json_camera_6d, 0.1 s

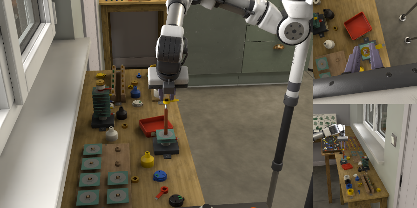R 31 -25 1182, -1 52 86, 100 -3 3, 20. Base. Camera 737, 0 -88 -48
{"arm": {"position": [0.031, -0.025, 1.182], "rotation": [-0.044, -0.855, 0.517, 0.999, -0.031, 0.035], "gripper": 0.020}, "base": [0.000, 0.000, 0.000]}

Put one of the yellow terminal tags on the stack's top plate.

{"arm": {"position": [0.030, -0.020, 1.185], "rotation": [0.024, -0.855, 0.517, 0.999, 0.007, -0.034], "gripper": 0.011}, "base": [0.000, 0.000, 0.000]}
